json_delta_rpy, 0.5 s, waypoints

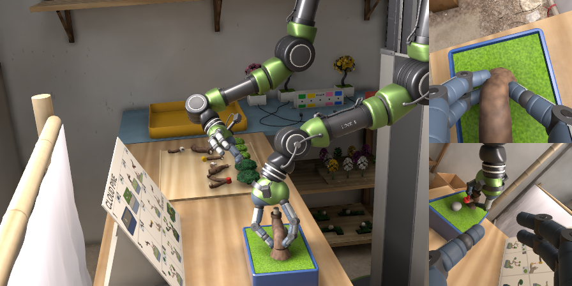R 486 -81 210, 24 97 -10, 68 -9 73, 36, tips 0 -27 146, 12 26 146, -12 26 147. L 514 199 90, 14 49 -86, 78 -59 -21, 17, tips 0 14 143, 12 -19 146, -12 -21 146. Base. Camera 1070 1118 734, -38 -86 -34, -90 43 -6

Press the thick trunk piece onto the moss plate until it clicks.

{"right": {"position": {"x": 2.7, "y": 1.4, "z": -0.7}, "rotation": {"roll": -0.2, "pitch": 0.2, "yaw": 0.1}, "grip": 0.28, "thumb": {"thumb_x": 0.0, "thumb_y": 0.1, "thumb_z": 0.0}, "index": {"index_x": 0.0, "index_y": 0.4, "index_z": 0.2}, "middle": {"middle_x": 0.0, "middle_y": -0.1, "middle_z": 0.1}}, "left": {"position": {"x": -2.3, "y": 0.7, "z": -1.6}, "rotation": {"roll": -0.7, "pitch": 1.2, "yaw": 0.3}, "grip": 0.02, "thumb": {"thumb_x": 0.0, "thumb_y": -35.5, "thumb_z": -22.9}, "index": {"index_x": 0.0, "index_y": 31.8, "index_z": -15.0}, "middle": {"middle_x": 0.0, "middle_y": 33.8, "middle_z": -14.6}}, "base": {"forward": -0.4, "left": 0.0, "turn_left": 0.0}}
